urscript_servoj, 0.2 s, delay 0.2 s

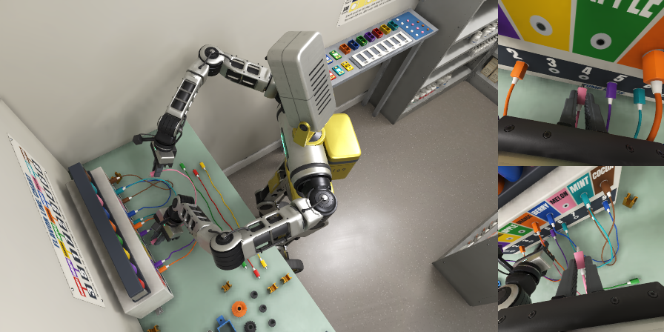R joints 105 24 -101 89 -89 61 -127, 545 -22 224, 36 27 -89, 27 -94 -18, 14. L joints 95 23 -125 90 -129 65 -68, 577 172 63, 58 28 -77, 44 -90 0, 14. Torso joints 459. Base. Camera 349 559 1277, -11 -47 -88, -99 14 5
servoj([1.8261, 0.4186, -1.7689, 1.5472, -1.5570, 1.0686, -2.2209]) # right
rq_move(223) # right
servoj([1.6608, 0.4020, -2.1746, 1.5635, -2.2493, 1.1394, -1.1905]) # left
rq_move(223) # left
set_torso([0.459])
set_base([0.000, 0.000, 0.0000])

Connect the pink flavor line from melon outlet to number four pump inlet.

servoj([1.8253, 0.4169, -1.7689, 1.5443, -1.5563, 1.0686, -2.2224]) # right
rq_move(255) # right
servoj([1.6533, 0.4037, -2.1698, 1.4971, -2.2267, 1.1009, -1.2455]) # left
rq_move(255) # left
set_base([0.000, 0.000, 0.0002])
